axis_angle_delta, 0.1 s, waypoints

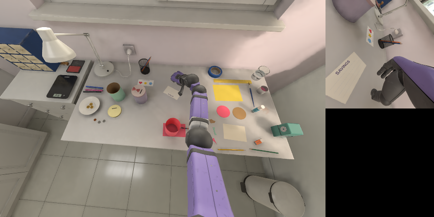R 672 -321 72, 21 -34 -91, 89 45 4, 41, tips 15 19 122, 21 75 123, 4 75 123, -13 75 120, -28 77 107. Base. Camera 254 -23 743, 36 -16 -92, -40 -92 0

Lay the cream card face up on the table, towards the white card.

position: 0.0 0.0 -3.6; rotation: 0.26 -0.91 -0.33 0.5; gripper: 4.0; thumb: 0.0 0.0 0.0; middle: 0.0 0.0 0.0; ring: 0.0 0.0 0.0; little: 0.0 0.0 0.0
base: 0.0 0.0 0.0
